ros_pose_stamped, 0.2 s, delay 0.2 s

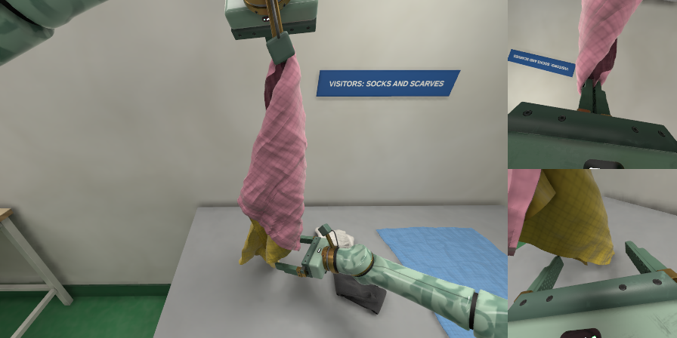R 572 -109 267, 50 76 -41, 84 -55 -1, 110. L 550 -46 811, 80 -23 -55, 23 97 -8, 2. Base. Head 0 30. Camera 139 0 816, 87 0 -50, 0 -100 0
right_pose: {position: {x: 0.5722, y: -0.1093, z: 0.2671}, orientation: {x: -0.740, y: -0.398, z: -0.475, w: 0.260}}
right_gripper: {position: 0.1100}
left_pose: {position: {x: 0.5495, y: -0.0460, z: 0.8106}, orientation: {x: 0.083, y: 0.876, z: -0.087, w: 0.466}}
left_gripper: {position: 0.0024}
base: {forward: 0.0000, left: 0.0000, turn_left: 0.000}
head: {pan: -0.001, tilt: 0.522}

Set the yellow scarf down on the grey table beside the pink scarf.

right_pose: {position: {x: 0.5920, y: -0.0790, z: 0.2483}, orientation: {x: -0.741, y: -0.398, z: -0.475, w: 0.258}}
left_pose: {position: {x: 0.5495, y: -0.0461, z: 0.8107}, orientation: {x: 0.083, y: 0.876, z: -0.088, w: 0.467}}
left_gripper: {position: 0.0000}
base: {forward: 0.0000, left: 0.0003, turn_left: 0.000}
